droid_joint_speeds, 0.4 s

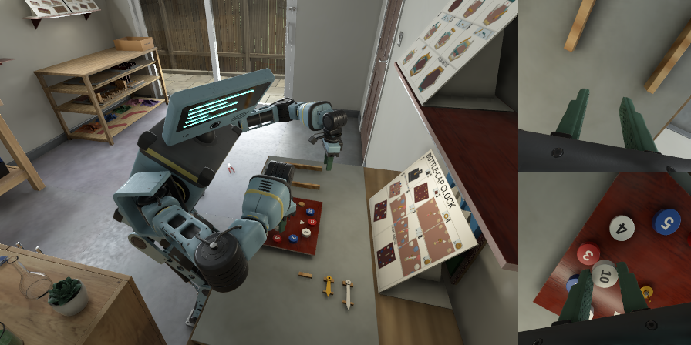R joints 134 38 -87 119 -77 95 35, 424 -135 937, -1 -1 -100, -74 68 -1, 29. L joints 130 40 -84 87 95 -102 -118, 570 239 951, -1 1 -100, -24 97 1, 37. Torso joints 327. Base. Camera 526 -755 1606, -21 78 -59, 97 24 -3

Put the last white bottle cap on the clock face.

[0.11, -0.49, -0.13, -0.45, 0.05, -0.11, 1.82, 0.78, 0.00, 0.00, 0.00, 0.00, 0.00, 0.00, 0.00, 0.66, -0.001, 0.000, 0.000, 0.000]
